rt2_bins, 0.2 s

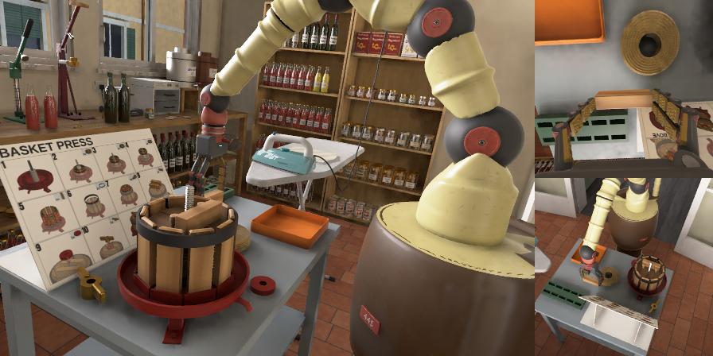R 435 -500 99, 0 1 -100, 73 69 0, 109. Base. Camera 644 466 460, -36 -89 -29, -93 34 11

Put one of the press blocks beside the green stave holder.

0 121 111 106 128 128 128 62 128 128 128
